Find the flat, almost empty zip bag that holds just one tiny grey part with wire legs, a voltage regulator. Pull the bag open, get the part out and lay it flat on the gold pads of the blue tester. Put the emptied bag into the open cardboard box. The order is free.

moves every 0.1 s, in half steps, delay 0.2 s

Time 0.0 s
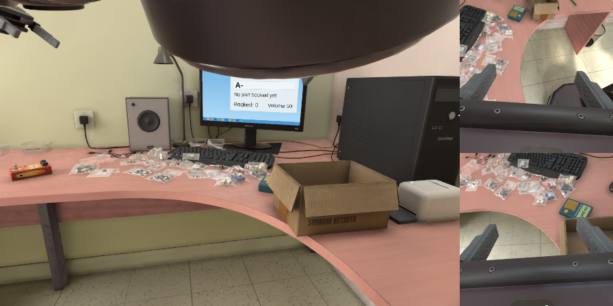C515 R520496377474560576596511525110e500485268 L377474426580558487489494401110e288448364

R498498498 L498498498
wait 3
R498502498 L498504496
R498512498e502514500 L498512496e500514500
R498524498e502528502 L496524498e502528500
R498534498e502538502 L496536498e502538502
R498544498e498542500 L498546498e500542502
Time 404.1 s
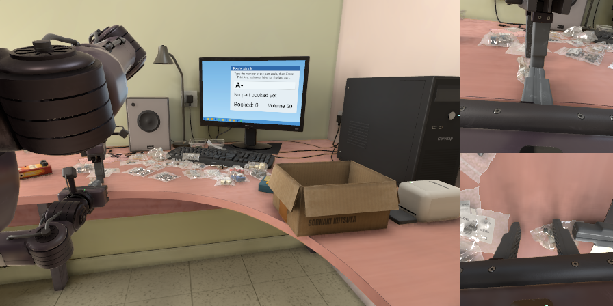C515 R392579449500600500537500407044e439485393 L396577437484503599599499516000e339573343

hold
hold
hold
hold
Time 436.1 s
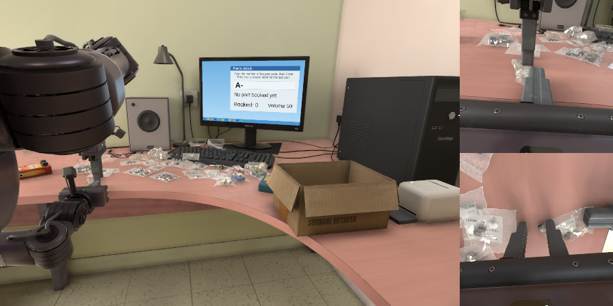C515 R389579451500600500523500403026e434490393 L396577437484503599599499516000e339573343

hold
hold
hold
hold
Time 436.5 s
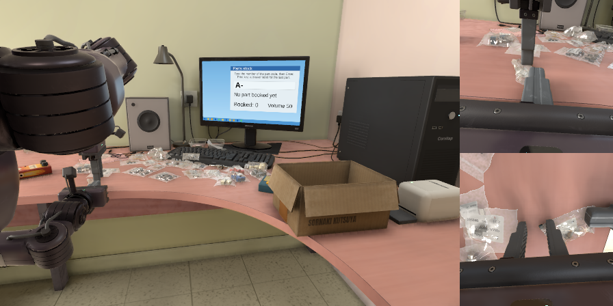C515 R389579452500600500523500403026e433490393 L396577437484503599599499516000e339573343

hold
hold
R500500496500490500494
R498500496500480500500
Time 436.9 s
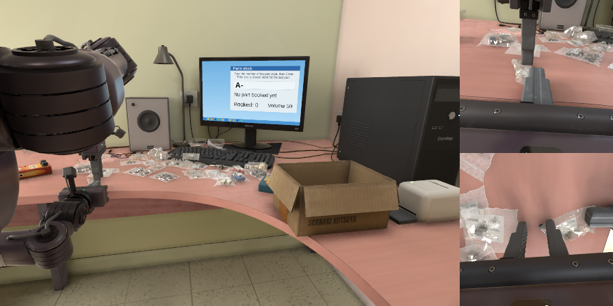C515 R389579452500600500524500403026e433490393 L396577437484503599599499516000e339573343

R498498496502478500500
R498500496500480500500
R500500498500488500500
hold
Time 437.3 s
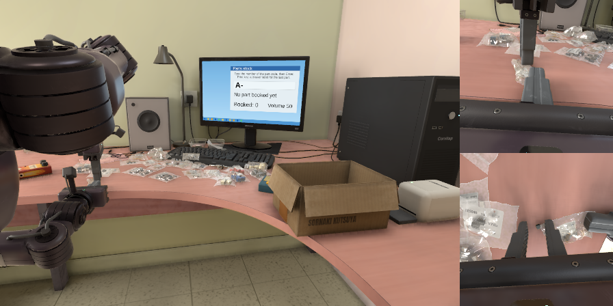C515 R388579451500600500538500407020e433489393 L396577437484503599599499516000e339573343

hold
hold
hold
hold
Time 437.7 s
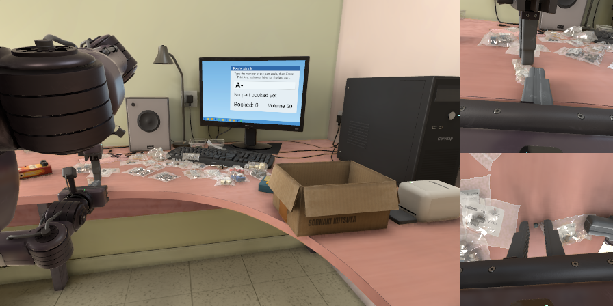C515 R388580451500600500539500408020e433489393 L396577437484503599599499516000e339573343

R500498498500494500500
R498498500500488500500
R498498500500486500500
R498498500500488498500
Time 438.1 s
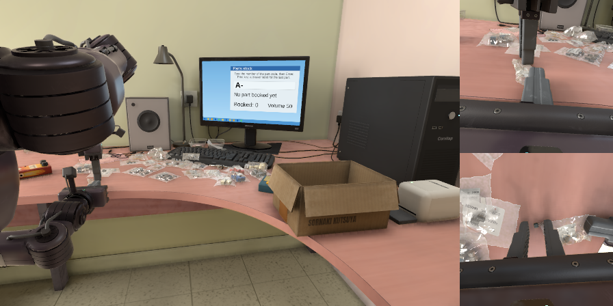C515 R388579452500600500543500410020e433489393 L396577437484503599599499516000e339573343

hold
R498500498500498500500
hold
hold
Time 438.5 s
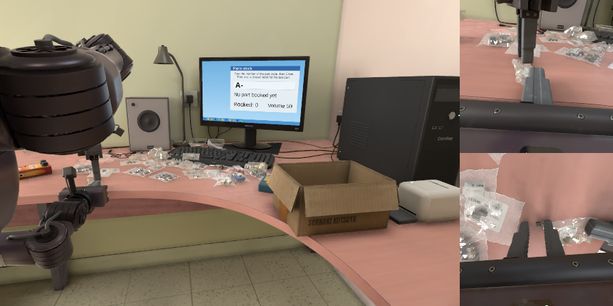C515 R388579452500600500549500413020e431489392 L396577437484503599599499516000e339573343

R500498498500498500500
R500498498500496500500
R498498500500496500500
R498500500500496500500
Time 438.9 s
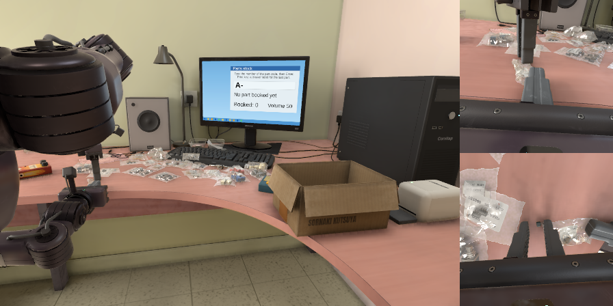C515 R387579452500600500550500413020e431489392 L396577437484503599599499516000e339573343

hold
hold
R500498498
hold
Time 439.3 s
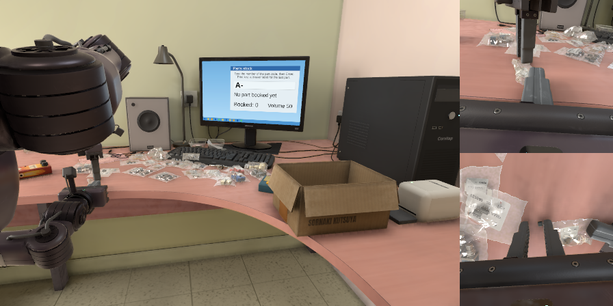C515 R387580452500600500551500414020e430490392 L396577437484503599599499516000e339573343

hold
hold
hold
hold
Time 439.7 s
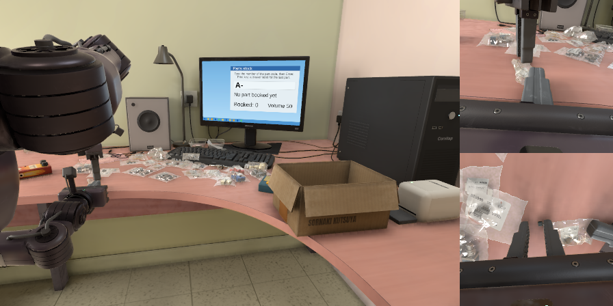C515 R387579452500600500551500414020e430490392 L396577437484503599599499516000e339573343

hold
hold
hold
hold
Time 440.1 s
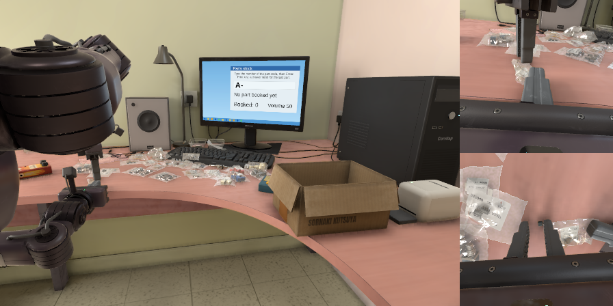C515 R387579452500600500551500414020e430490392 L396577437484503599599499516000e339573343

hold
hold
hold
hold
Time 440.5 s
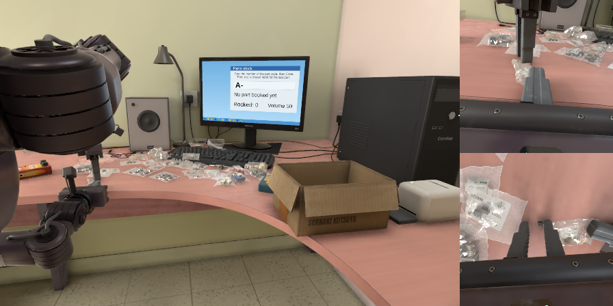C515 R387579452500600500551500414020e430490392 L396577437484503599599499516000e339573343

hold
hold
hold
hold
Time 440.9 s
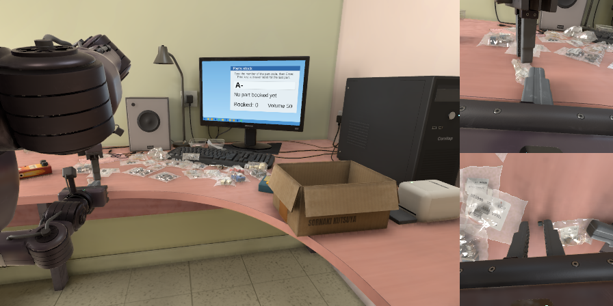C515 R387579452500600500551500414020e430490392 L396577437484503599599499516000e339573343

hold
hold
hold
hold
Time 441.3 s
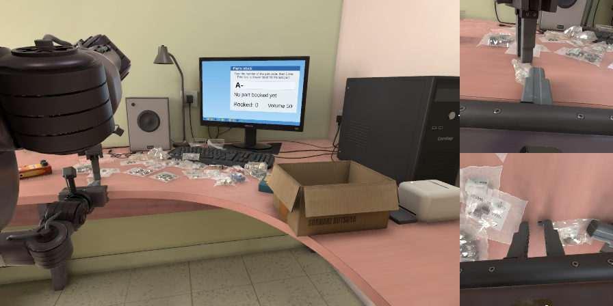C515 R387579452500600500551500414020e430490392 L396577437484503599599499516000e339573343

hold
hold
hold
hold
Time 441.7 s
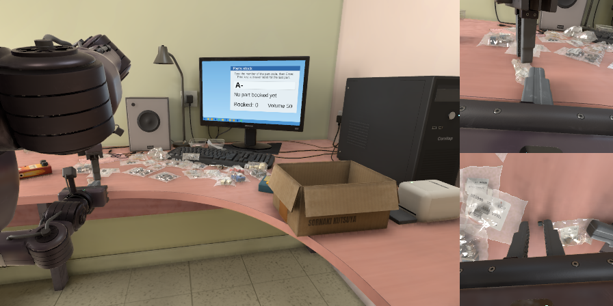C515 R387579452500600500551500414020e430490392 L396577437484503599599499516000e339573343

hold
hold
hold
hold
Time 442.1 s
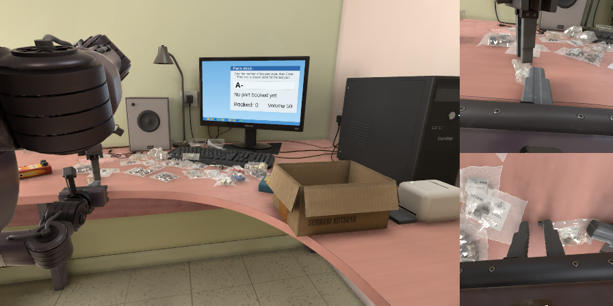C515 R387579452500600500551500414020e430490392 L396577437484503599599499516000e339573343

hold
hold
hold
hold
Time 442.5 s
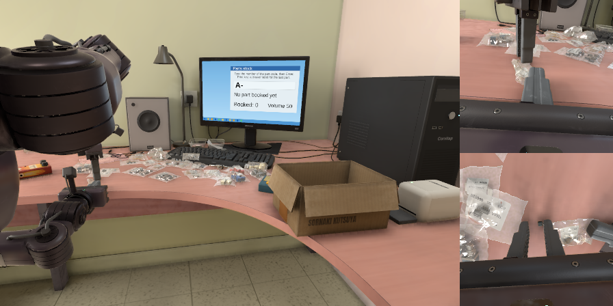C515 R387579452500600500551500414020e430490392 L396577437484503599599499516000e339573343

hold
hold
R502492498
R502486498502498500500
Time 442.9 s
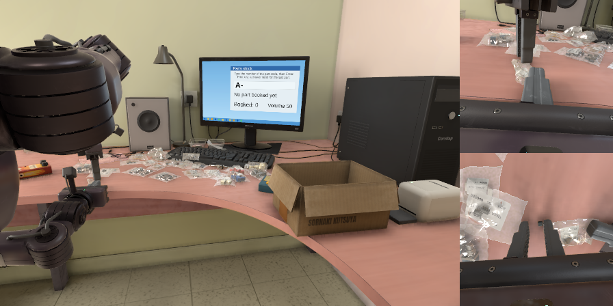C515 R387579452500600500551500414020e430490392 L396577437484503599599499516000e339573343

R502478496502492500500
R504474496500486500497
R506480499506480499500
R506490499512474497500
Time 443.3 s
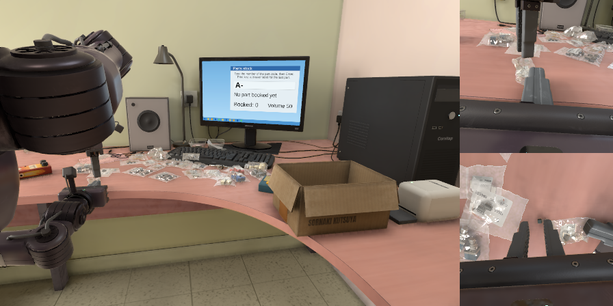C515 R388575452500600501558501419020e431486392 L396577437484503599599499516000e339573343

R504496500517470496500
R504498500519470496500
R502498500519470496500
R502498500519470496500
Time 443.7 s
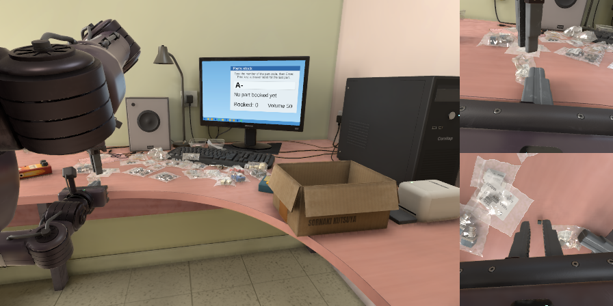C515 R389574453501599513573508432017e438481392 L396577437484503599599499516000e339573343

R502498500519468496500
R502500500519470496500
R502500500519470496500
R502500500519470496500 L498502498
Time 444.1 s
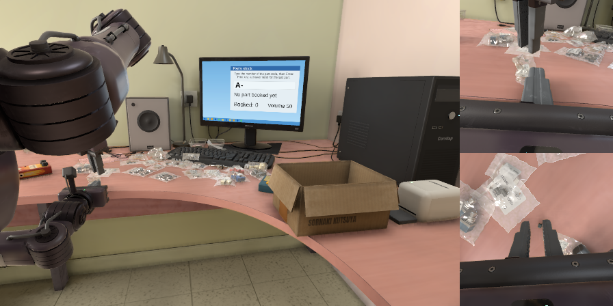C515 R389574453499596527587514453017e444477391 L396577437484503599599499516000e339573343

R500498500519470496500
R500498500517470496500e524500501
R500498500517470496500e532510504
R500498500519470496500e536514504
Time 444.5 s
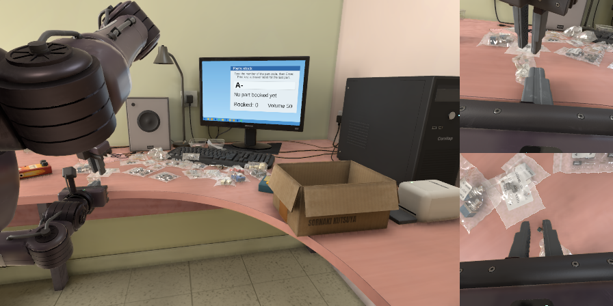C515 R389574454494592539596516477017e449475390 L396577437484503599599499516000e339573343

R500498498519468496500e538514504
R500498498519468496500e538516504
R498498500519470496500e538518502
R498498498519470496500
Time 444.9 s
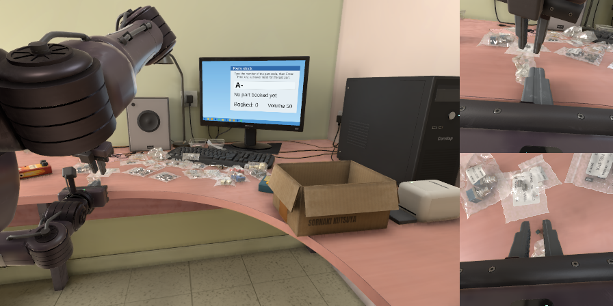C515 R389574454485585551599514506017e458477391 L396577437484503599599499516000e339573343

R498498498519470496500e534512498
R498498498519470496500e538520500
R498500498517470496500
R498498498517470496500e535516496
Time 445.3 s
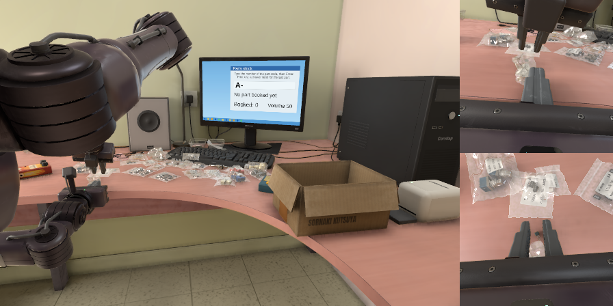C515 R389574454474577558595509531017e466480390 L396577437484503599599499516000e339573343

R498496498519470496500e543526495
R498498498519472496500e541528495
R498498498510482497500
hold
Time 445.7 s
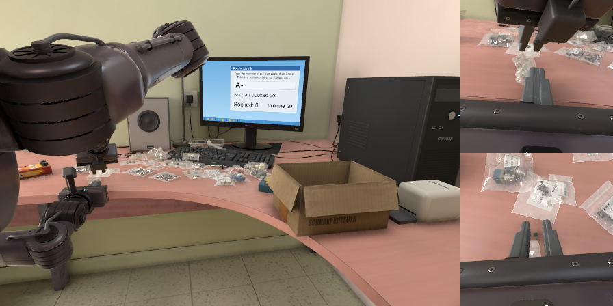C515 R389573454464571561586500551017e475484389 L396577437484503599599499516000e339573343

hold
hold
hold
hold
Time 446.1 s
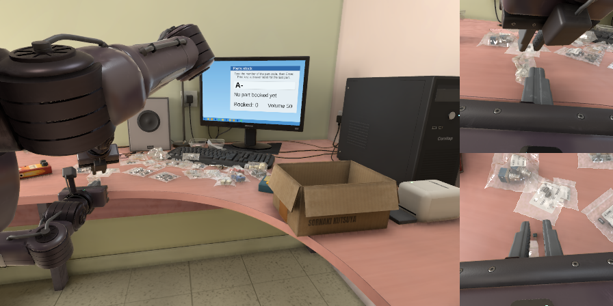C515 R389573453463571560585500552017e476484389 L396577437484503599599499516000e339573343

hold
hold
hold
hold
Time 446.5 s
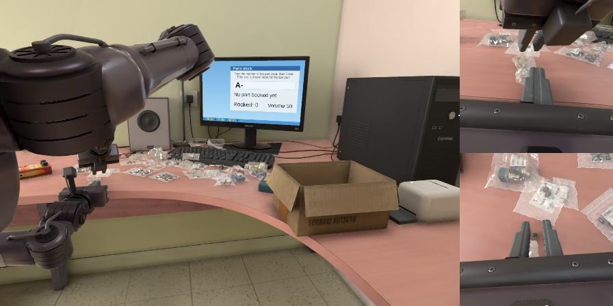C515 R389573454463571560586500552017e476484389 L396577437484503599599499516000e339573343

hold
hold
hold
hold
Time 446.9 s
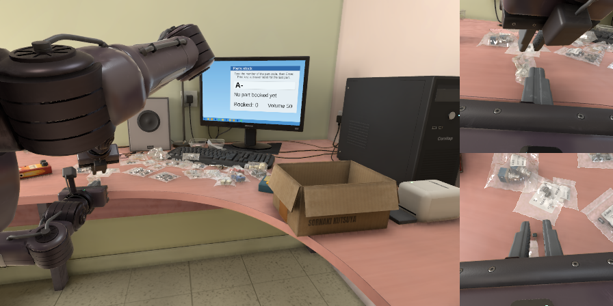C515 R389573454463571560586500552017e476484389 L396577437484503599599499516000e339573343

hold
hold
hold
hold
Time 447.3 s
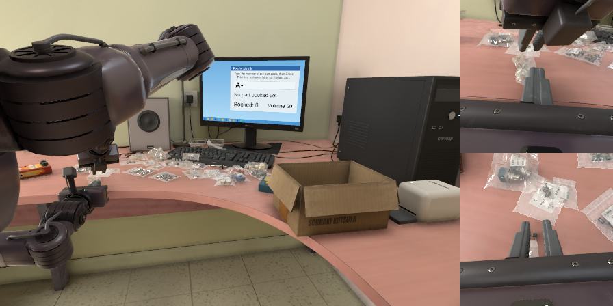C515 R389573453463571560586500552017e476484389 L396577437484503599599499516000e339573343

hold
hold
hold
hold
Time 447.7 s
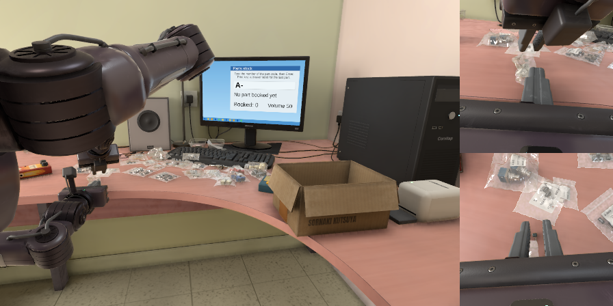C515 R389573453463571560586500552017e476484389 L396577437484503599599499516000e339573343

hold
hold
hold
hold
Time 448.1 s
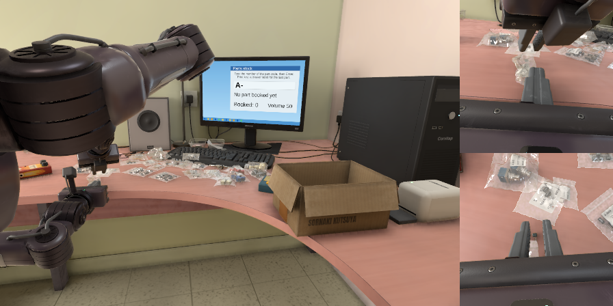C515 R389573453463571560586500552017e476484389 L396577437484503599599499516000e339573343

hold
hold
hold
hold
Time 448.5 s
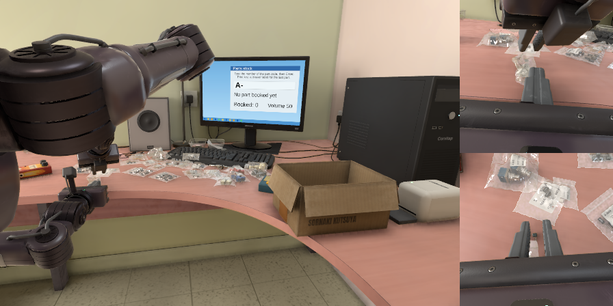C515 R389573454463571560586500552017e476484389 L396577437484503599599499516000e339573343

hold
hold
hold
hold
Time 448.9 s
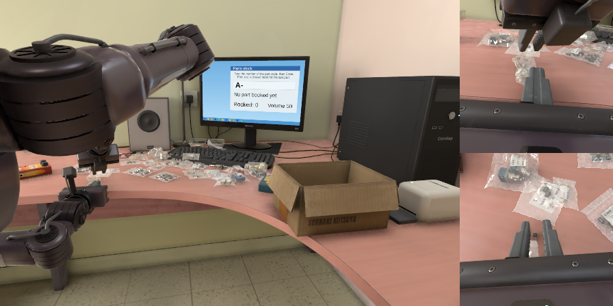C515 R389573454463571560586500552017e476484389 L396577437484503599599499516000e339573343

R496504498496498498497
R494510499492496495500
R494512499491496495500
R494512497491496495500
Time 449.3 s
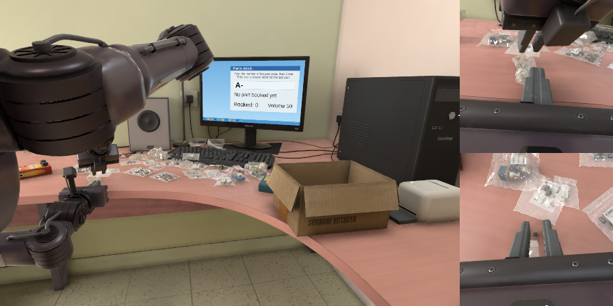C515 R388575454464574557585501553017e474484389 L396577437484503599599499516000e339573343

R498510500
R498508498498498498500
R500506498
R500506498
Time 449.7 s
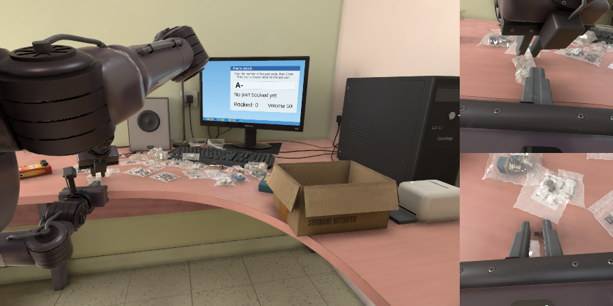C515 R388577453464576554584501555014e472485390 L396577437484503599599499516000e339573343

hold
hold
hold
hold
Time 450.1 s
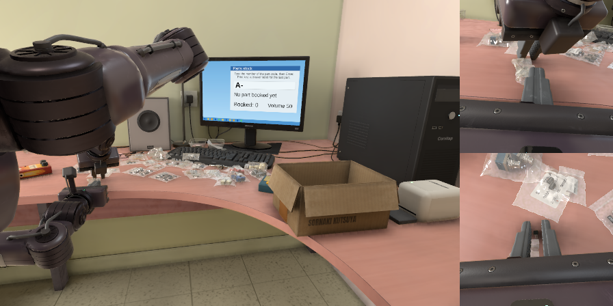C515 R388578453464577553583501555014e472486390 L396577437484503599599499516000e339573343

R498498498
hold
hold
R498498498500500500492
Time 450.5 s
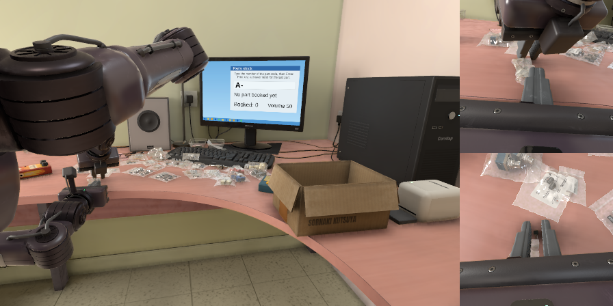C515 R388578453464577554583501555014e472486390 L396577437484503599599499516000e339573343

hold
hold
hold
hold
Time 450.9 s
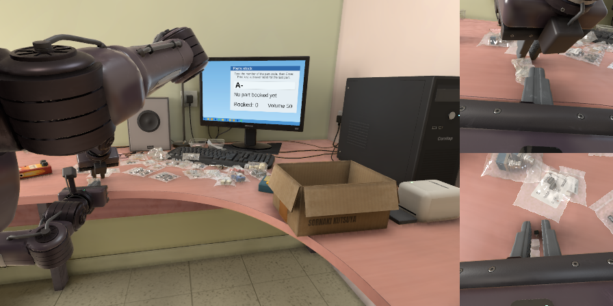C515 R388578453464577553583501555006e472485390 L396577437484503599599499516000e339573343

hold
R498498500500500500497
hold
hold
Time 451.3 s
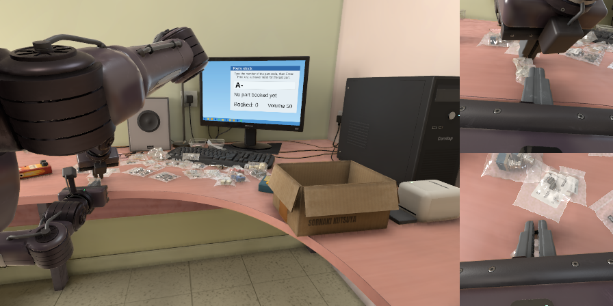C515 R388578453464577553583501555005e472485391 L396577437484503599599499516000e339573343

R500500498502500500506
hold
hold
hold
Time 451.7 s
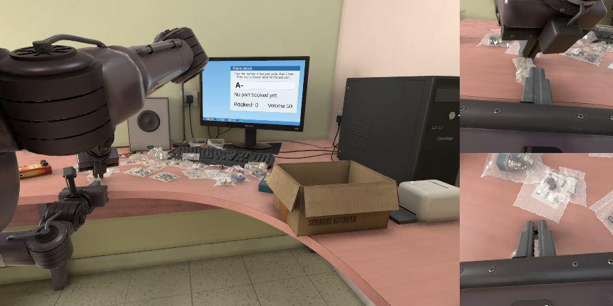C515 R388578453464576554583500555006e472486390 L396577437484503599599499516000e339573343

hold
R498498498
hold
hold
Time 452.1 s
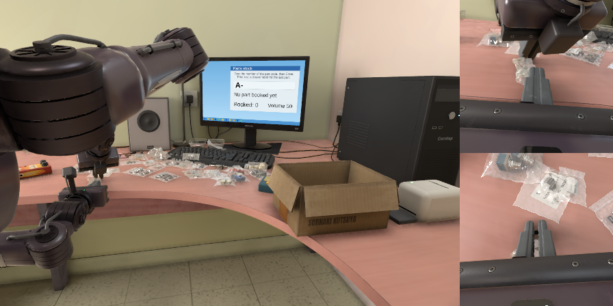C515 R388578453464576554584500555006e472486390 L396577437484503599599499516000e339573343

R498488502
R498476504500502500500
R502468504502506502500
R508462503506510503500
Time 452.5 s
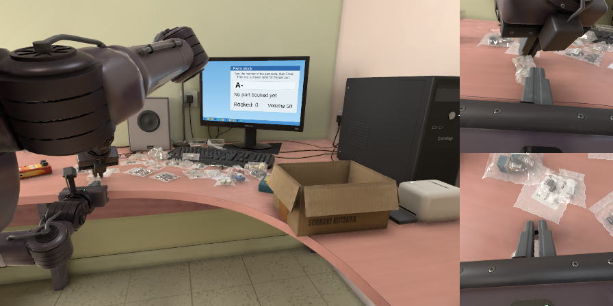C515 R387575454464576554584501554006e473485390 L396577437484503599599499516000e339573343

R510458503510514503500
R510462503508514505500
R504476500
R500492500502502500500
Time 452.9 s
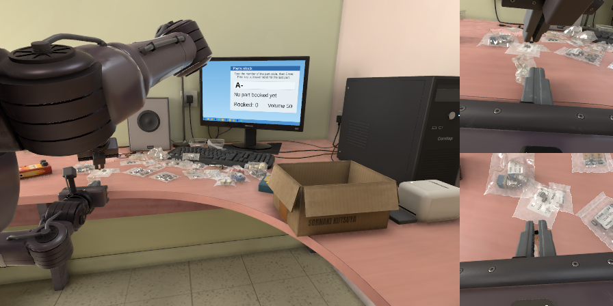C515 R390567455467572561589501546006e475482388 L396577437484503599599499516000e339573343

R500498500
hold
hold
hold
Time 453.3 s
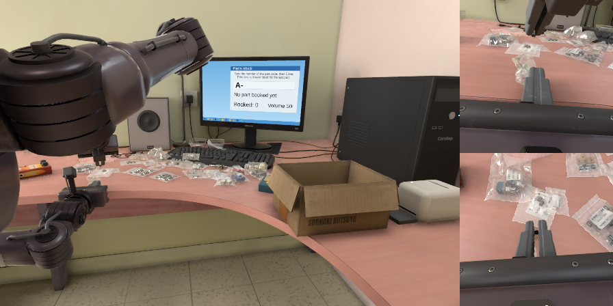C515 R390566455468572562589500546006e475481388 L396577437484503599599499516000e339573343

hold
hold
hold
hold
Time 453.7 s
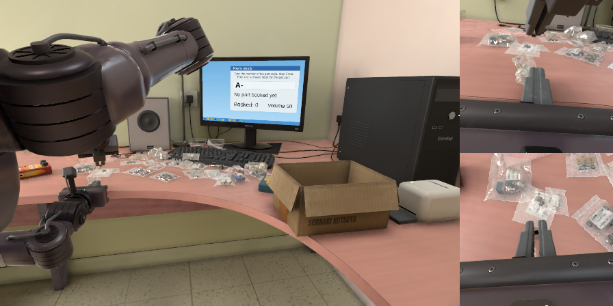C515 R390566455468572562589500546006e475481388 L396577437484503599599499516000e339573343

hold
hold
hold
hold
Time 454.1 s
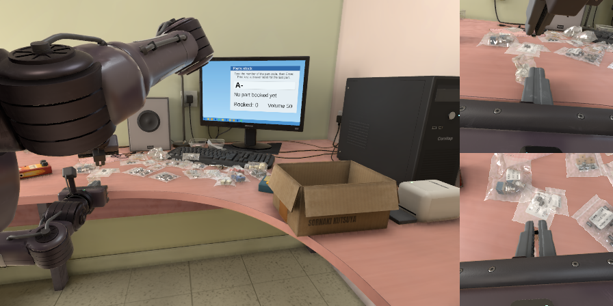C515 R390566455468572562589500546006e475481388 L396577437484503599599499516000e339573343

hold
hold
hold
hold
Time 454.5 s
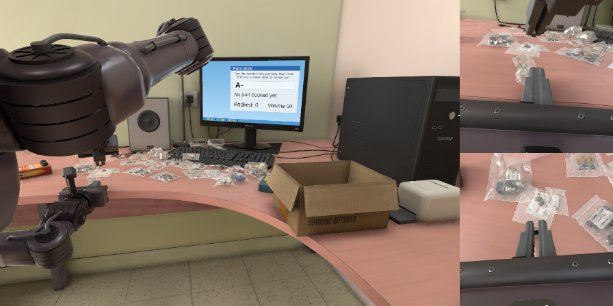C515 R390566455468572562589500546006e475481388 L396577437484503599599499516000e339573343

R498498498
hold
hold
hold
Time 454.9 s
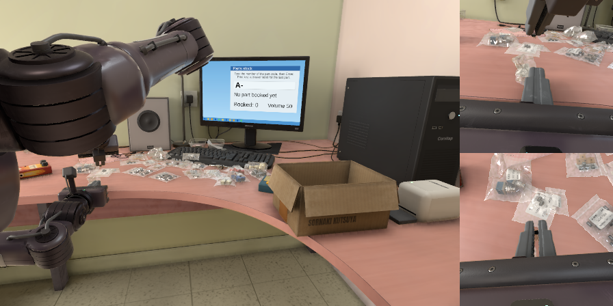C515 R390566455468572562589500546006e475481388 L396577437484503599599499516000e339573343

hold
hold
hold
hold
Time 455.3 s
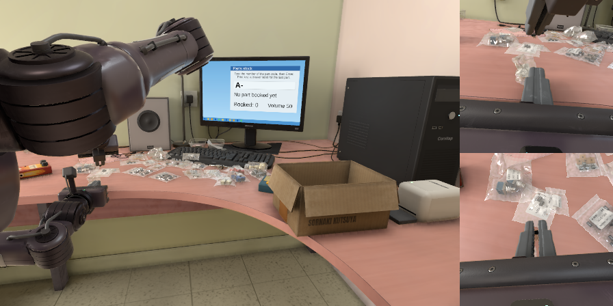C515 R390566455468572562589500546006e475481388 L396577437484503599599499516000e339573343

hold
hold
hold
hold
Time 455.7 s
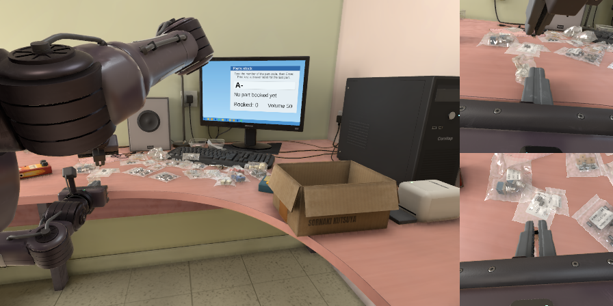C515 R390566455468572562589500546006e475481388 L396577437484503599599499516000e339573343

hold
hold
hold
hold
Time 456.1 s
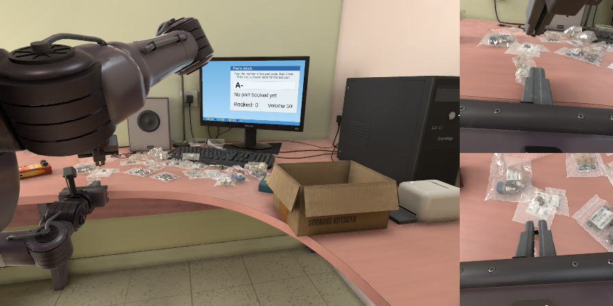C515 R390566455468572562589500546006e475481388 L396577437484503599599499516000e339573343

R535478494502512500500
R573456492502526500500e539476474
R588448490504530500500e544472469
R586454489504530500500e542478468
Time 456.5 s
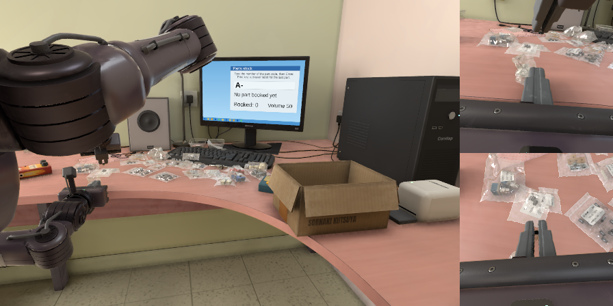C515 R400560454475571566594500535006e480479385 L396577437484503599599499516000e339573343

R587462492502532500500e538484470
R591468494502534500500e535490472
R595476495500534500500e533494474
R597484495498534500500e529496475
